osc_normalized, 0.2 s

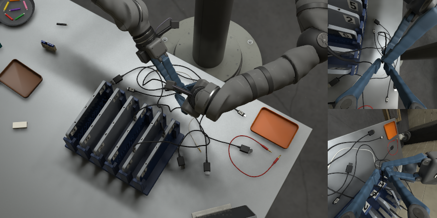R 549 52 986, 32 65 -69, 31 61 73, 17. L 563 80 971, -30 -43 -85, -95 20 24, 9. Camera 1143 287 2444, -33 -15 -93, -37 93 -2

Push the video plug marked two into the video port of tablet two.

[0.043, -0.006, -0.022, 0.013, 0.002, 0.001, 0.73, 0.000, 0.000, 0.000, 0.000, 0.000, 0.000, 1.00]
